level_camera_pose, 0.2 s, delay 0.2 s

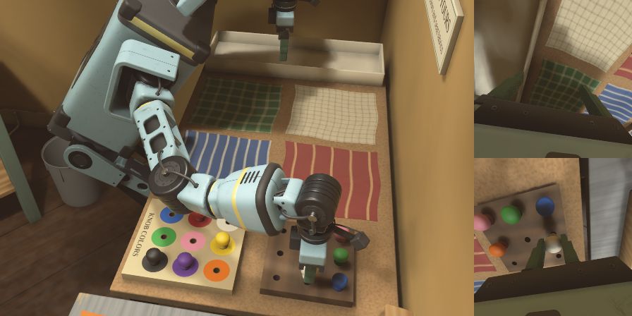R 141 862 608, 2 100 1, -17 1 -99, 31. L 128 768 1325, 0 100 0, -3 0 -100, 110. Base. Camera 1730, -1 67 74, 100 1 0
R535716402502600501483501401031 L532692581500600500497500400110 B500500500

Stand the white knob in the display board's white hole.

R530703406502600501483501401026
